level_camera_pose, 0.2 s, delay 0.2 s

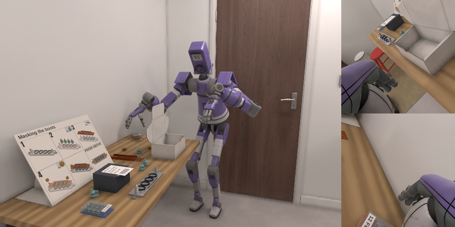R -251 414 1682, 0 100 0, -93 0 -37, 96, tips 15 -12 123, 21 106 124, 4 106 125, -13 107 122. L 237 348 1543, 0 100 0, 54 0 84, 96, tips 15 12 123, 21 -106 124, 4 -106 125, -12 -107 122. Base. Camera 511, 0 19 98, 100 1 0
R437604671500600500407500463096t500500500i500500500m500500500r500500500 L559587636500600500554500584096t500500500i500500500m500500500r500500500 B500500500

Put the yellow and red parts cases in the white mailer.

R437610671500600500407500464083t500509501i500488501m500487500r500487500
